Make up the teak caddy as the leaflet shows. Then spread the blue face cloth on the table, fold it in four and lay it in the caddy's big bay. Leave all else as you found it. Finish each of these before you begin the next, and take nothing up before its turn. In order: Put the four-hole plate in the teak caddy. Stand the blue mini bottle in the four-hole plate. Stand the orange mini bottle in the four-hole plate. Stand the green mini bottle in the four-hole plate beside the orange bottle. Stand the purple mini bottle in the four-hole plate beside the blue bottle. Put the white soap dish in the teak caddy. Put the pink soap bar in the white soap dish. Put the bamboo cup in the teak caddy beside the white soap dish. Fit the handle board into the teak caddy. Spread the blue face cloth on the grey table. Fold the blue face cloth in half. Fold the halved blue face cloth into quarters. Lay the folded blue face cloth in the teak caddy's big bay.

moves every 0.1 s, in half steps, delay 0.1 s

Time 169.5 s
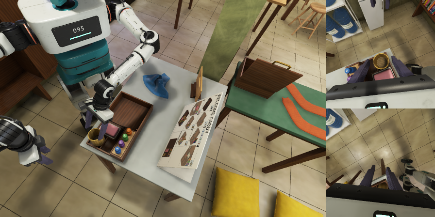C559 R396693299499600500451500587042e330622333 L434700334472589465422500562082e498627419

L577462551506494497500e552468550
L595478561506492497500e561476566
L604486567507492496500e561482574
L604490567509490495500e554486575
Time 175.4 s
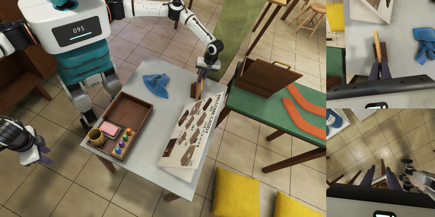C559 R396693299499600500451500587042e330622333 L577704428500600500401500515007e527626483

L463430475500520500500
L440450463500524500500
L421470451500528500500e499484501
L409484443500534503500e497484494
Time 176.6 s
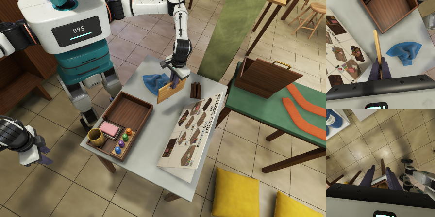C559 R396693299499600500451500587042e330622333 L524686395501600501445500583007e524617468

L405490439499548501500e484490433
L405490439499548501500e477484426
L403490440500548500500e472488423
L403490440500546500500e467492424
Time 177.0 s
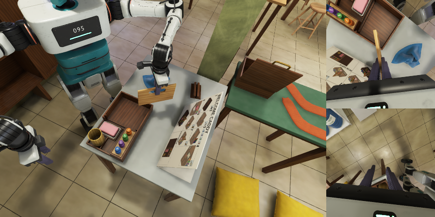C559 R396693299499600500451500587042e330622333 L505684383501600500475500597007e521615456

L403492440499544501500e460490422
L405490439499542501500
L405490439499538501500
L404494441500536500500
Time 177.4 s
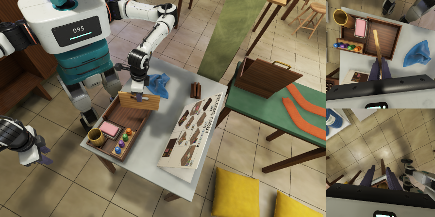C559 R396693299499600500451500587042e330622333 L481682368501600501513499599007e509613434

L414504446500532500500e442504431
L427518454499526501500e450508446
L449540468499520501500e467520465
L471556481497514500500e484526480
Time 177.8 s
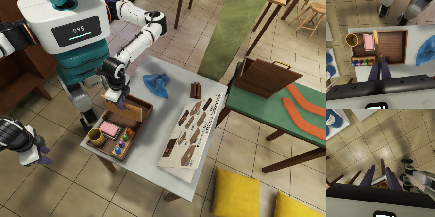C559 R396693299499600500451500587042e330622333 L462684357501600501535499594007e498616421

L489552491497510500500
L496536498
L500518500
L501504501
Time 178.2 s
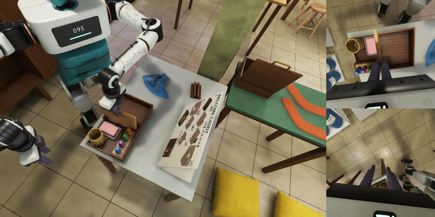C559 R396693299499600500451500587042e330622333 L460695355501600500541500591007e498620420

hold
hold
hold
L501500499501500501500
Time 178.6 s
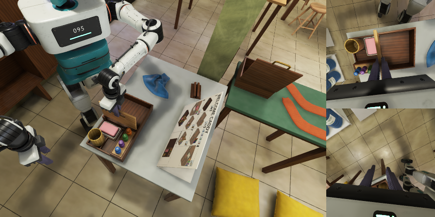C559 R396693299499600500451500587042e330622333 L460695355501600499541500591007e498620420

L503504497503500503500
L501506499503500503500
L501506501501500504500
L501504501
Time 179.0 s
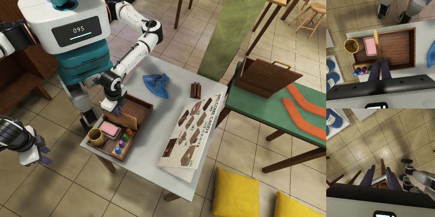C559 R396693299499600500451500587042e330622333 L460696355498600501541500591007e498621420

L500504500501500501500
L500504497501502501500
L500504497501504501500
L499504496500506503500
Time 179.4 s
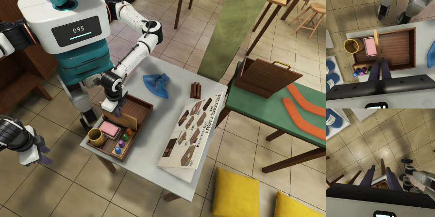C559 R396693299499600500451500587042e330622333 L461696355498600502541499591007e497622419

L496504496500506503500
L497504497500504503500
L500502497
L503502497497500500500
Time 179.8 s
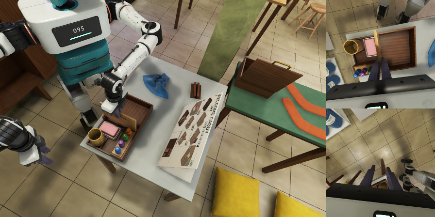C559 R396693299499600500451500587042e330622333 L461697354497600503544499590007e497623419

L507504499497498500500
L507504499497498500500
L503504500499498499500
L501502499499498496500
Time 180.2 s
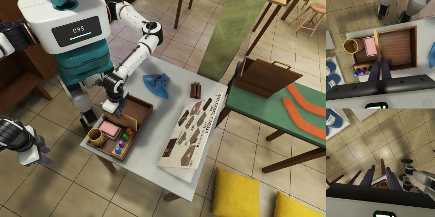C559 R396693299499600500451500587042e330622333 L461698354497600501542500591007e498623420

L500502497500496497500
L499502496500494497500
L499502496499494496500
hold
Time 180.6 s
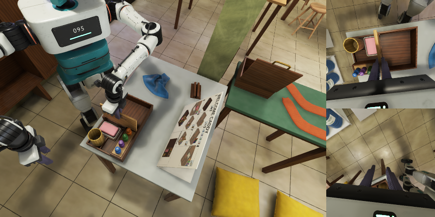C559 R396693299499600500451500587042e330622333 L461698354498600502540499592007e497623419

L499502499
L499504501497500497500
L497508503497502497500
L498508504497502497500
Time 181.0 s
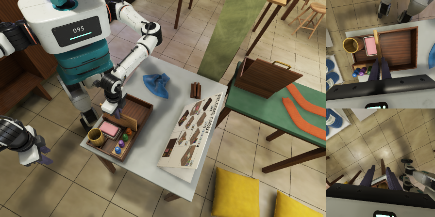C559 R396693299499600500451500587042e330622333 L461699354500600501540499592007e497623419

L500508503
L500508500
L500510500
L500510500
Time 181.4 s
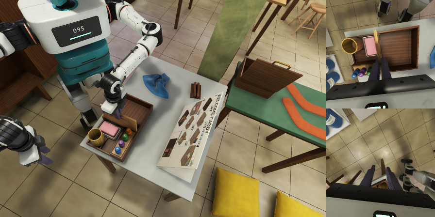C559 R396693299499600500451500587042e330622333 L461701354500600500541500591007e497624419

L500508500
L500508500
L500510500
L500510500
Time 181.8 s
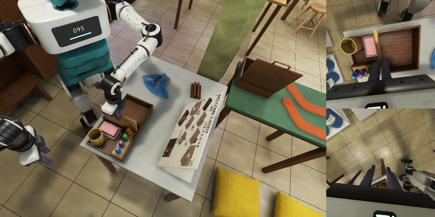C559 R396693299499600500451500587042e330622333 L460703354500600500541500591007e497625419

L500510500
L500510500
L500510500
L500508500
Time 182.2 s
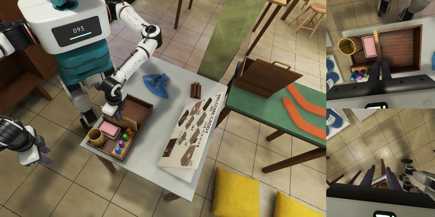C559 R396693299499600500451500587042e330622333 L460706354500600500541500591007e497626419

L500508500
L500510500e497500497
L500510500e497500497
L500508500e499502499
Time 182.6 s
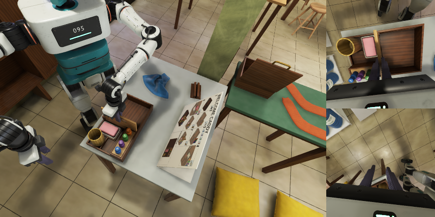C559 R396693299499600500451500587042e330622333 L460707354500600500541500591007e497627418

L501510501e501502501
L500510500
L500508500
L500506500
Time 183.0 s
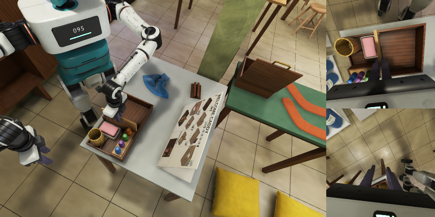C559 R396693299499600500451500587042e330622333 L460710354500600500541500591007e497628418

hold
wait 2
L500500500500500500516
hold
hold
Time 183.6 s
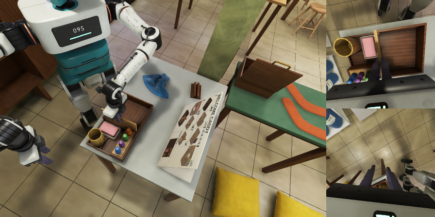C559 R396693299499600500451500587042e330622333 L460710354501600500541500591009e497628418

hold
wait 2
L500492500
L500480500
L501462501
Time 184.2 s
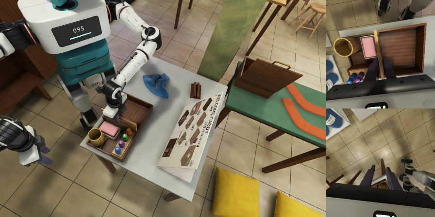C559 R396693299499600500451500587042e330622333 L460709354501600500541500591023e497627418

L501448501
L500442500
L497444500
L500454500
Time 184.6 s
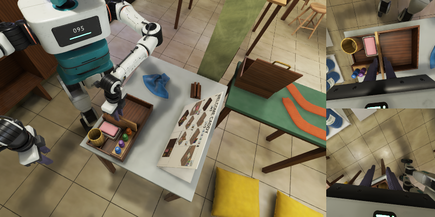C559 R396693299499600500451500587042e330622333 L461698354501600500541500591023e498621419

L500468500
L500480500e497486500
Le499490501
hold
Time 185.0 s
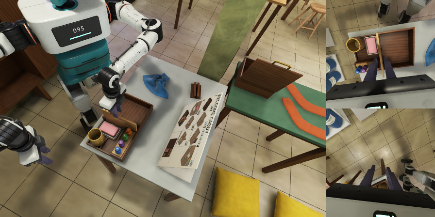C559 R396693299499600500451500587042e330622333 L461691354501600500541500591023e497619420

hold
hold
B500500503
B500500511
B500500523
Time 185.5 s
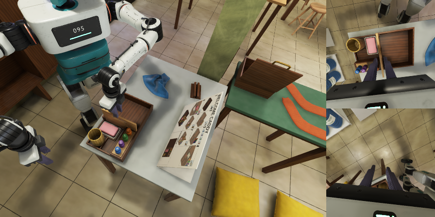C559 R397693299499600500451500587042e331622333 L461691355501600500540500592023e498619421

R503500500 B500500536
L503500500 B500500547
R504500502 B500500556
L501500501 B500500564
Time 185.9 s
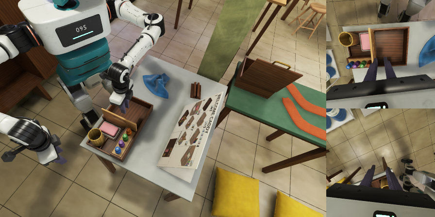C559 R416693301499600500441500580042e349622325 L473691364501600500529500596023e501619436

B500500569
B500500573
B500500575
B500500574
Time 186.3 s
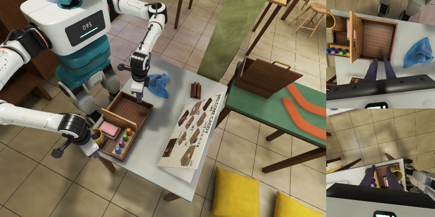C559 R444693308499600500427499568042e371622320 L488691380500600500510500599023e503619454

B500500571
B500500567
B500500560
B500500551
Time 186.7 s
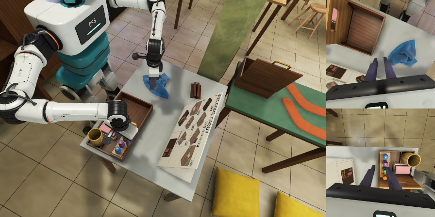C559 R478693325499600500412499548042e407622318 L503691406500600500486500599023e499619483

B500500541
R499500499 B500500531
R499500499501500499500 B500500519
R499500499 L499500499500500500500
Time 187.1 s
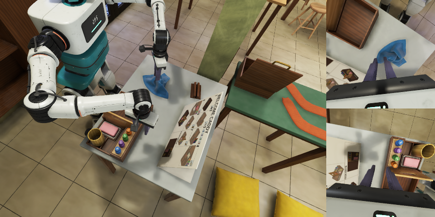C559 R492693335499600500408499538042e419622320 L508691418500600500475500597023e496619492

R497500497 L499500496
hold
hold
hold
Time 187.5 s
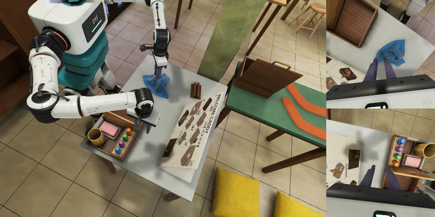C559 R493693335500600500407500537042e420622320 L508691419500600500474500597023e495619493

R503484506500494500508 L491510514500488500526
R505472514500488500500 L482522528500472500500
R514480536500480500500 L476530542499456499500
R523500557500470500500 L471536549497440500500
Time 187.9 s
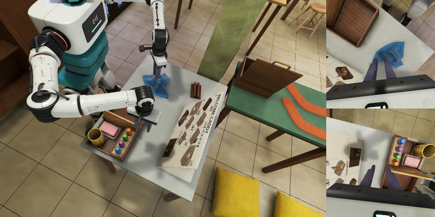C559 R494690338500600500405500531042e422620321 L505695423501600500460500592023e496620499

R535522582500456500500 L471538549499430501500e504500548
R542536598499440499500 L471536549500426500500
R543540605500430497500 L473534547500424500500
R543538605501426499500e568510546 L473534547500422500500
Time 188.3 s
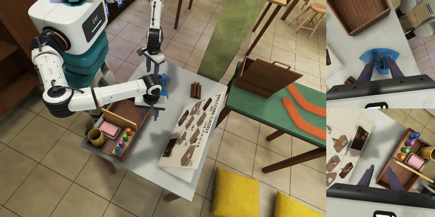C559 R502695357500600500400500493050e435622328 L499703434502600499419502559049e497620509

R544536603501424499500e569510553 L473534547500424500500
R545536601503422497500e560514553 L473534547499426499500
R542538601503422497500e562524560 L473534547500436500500
R542538603503424497500e560528567 L473532541500446500500
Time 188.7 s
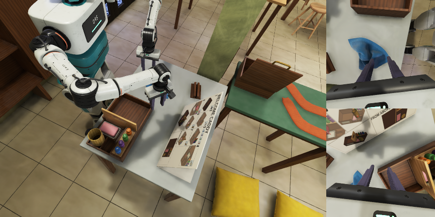C559 R512703379501600501421501438050e450626341 L493710444503600499400503506049e497621517

R544538606503428497500e557524576 L479526533500462500500
R546538605500432497500e555528585 L484518526500476500500
R538534593500446497500e545528581 L491510514501488501500
R531528578501460499500 L498504504
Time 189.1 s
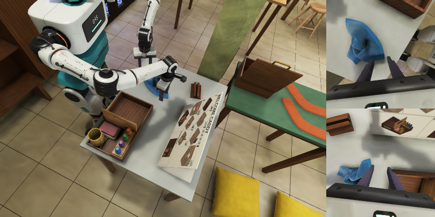C559 R521712403500600502464502407050e462632360 L488715451504600500402503480049e496623521

R524520555501474499500
R516512535501486499500
R507506516
hold
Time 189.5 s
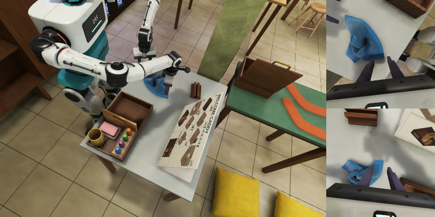C559 R525716414500600503481503402050e465635369 L488716451503600501402503480049e496623521

R501500499
R501500499
hold
hold
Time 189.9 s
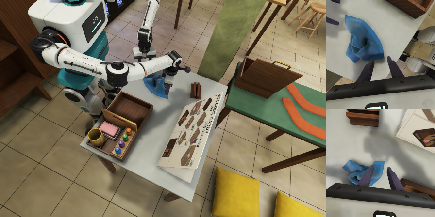C559 R526716414500600503480503402050e465635368 L488716451503600501402503480049e496623521

hold
R500518500 L499518501
R500538500 L499538501
R500550500 L500548500
R500550500 L500550500
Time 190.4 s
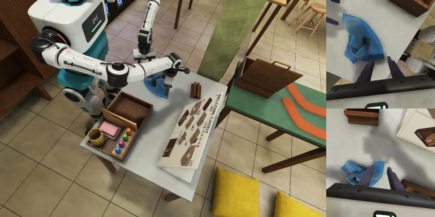C559 R525720414500600503480503402050e465637369 L488720451503600501402503480049e497626520

R500546500 L499548501
R500540500 L500542500e502520490
R500532500 L500532500e503512492
R500524500 L500522500
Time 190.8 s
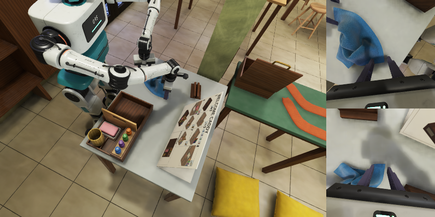C559 R526731414500600503480503402050e465644371 L488731452503600501402503480049e497632518

hold
L500504500
hold
hold
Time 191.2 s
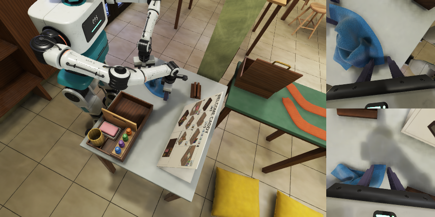C559 R526732414501600504481504402050e465644372 L488733451503600501402503480049e497633518

L500502500500500500500
hold
R499506499499500499460 L500502500500500500460
R499506499499500499460 L500502500500500500460
R500504500499500501460 L500502500500500500460
L500502500500500503461
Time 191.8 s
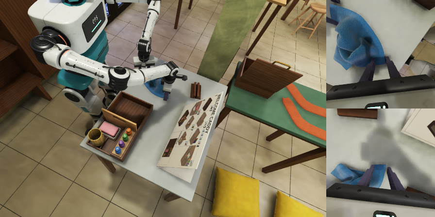C559 R526732414501600504481504402042e465644371 L488733451504600501402504480018e497633518

R500506497499500501460 L499502501500500503500
R499506496497500500490
R499506496497500500495
R499506496499500501495
